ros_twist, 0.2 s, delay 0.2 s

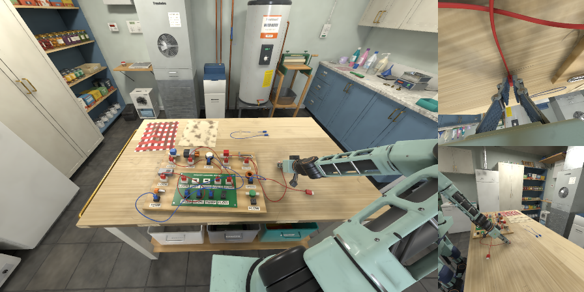R 565 -182 26, 66 5 -74, -7 100 1, 11. Base. Camera 3 140 673, 73 5 -68, 6 -100 0

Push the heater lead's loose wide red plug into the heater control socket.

twist: {linear: {x: -0.015, y: 0.018, z: 0.148}, angular: {x: -0.09, y: 0.08, z: 0.04}}
gripper: {position: 0.000}
cmd_vel: {linear: {x: 0.000, y: 0.000}, angular: {z: 0.00}}
